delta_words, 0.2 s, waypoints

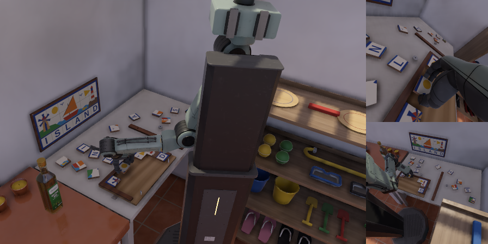R -219 1088 1080, -1 100 1, 44 -1 90, 51, tips 20 20 148, 31 91 150, 8 91 150, -13 51 68. Base. Camera 1145, 5 59 81, 100 -8 0

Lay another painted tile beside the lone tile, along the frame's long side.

R right 3 down 5 near 3 tipnear 1 cw 2 close 14t501511498i499493499m500493499r500499501 B499500500
